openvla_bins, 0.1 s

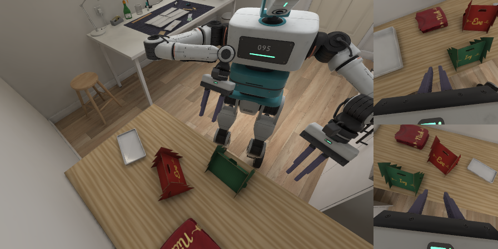R 92 -37 763, -22 87 44, -81 -41 42, 52. L 356 162 576, -35 78 53, -56 -62 55, 19. Base. Camera 775, -9 -62 -78

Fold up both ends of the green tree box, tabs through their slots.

128 127 128 128 128 128 120 128 127 128 129 128 130 117 128 128 128
